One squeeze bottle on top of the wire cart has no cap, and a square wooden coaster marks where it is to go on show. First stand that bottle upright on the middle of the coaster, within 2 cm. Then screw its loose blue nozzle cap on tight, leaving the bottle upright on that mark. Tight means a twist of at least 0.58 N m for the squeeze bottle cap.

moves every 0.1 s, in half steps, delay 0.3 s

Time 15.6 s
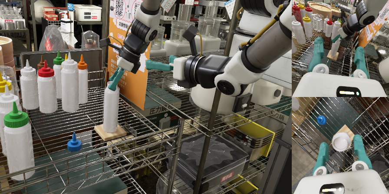C524 R481580445457590496492500600057e523465412 L514547410430513571571500570072e571484323

R491448483502494486503
R471456466503490477503
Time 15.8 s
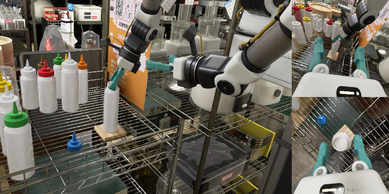C524 R481578445457590496492500600057e524463413 L514547410430513571571500570072e571484323

R450476447504486473505e506506469
R434494433506486469500
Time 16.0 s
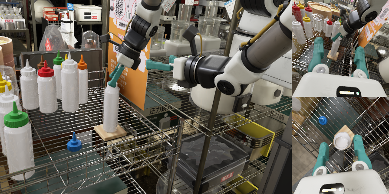C524 R480574445459591496491500600057e527458414 L514547410430512571571500570072e571484323

R428506422507486467507
R428510422507486467500
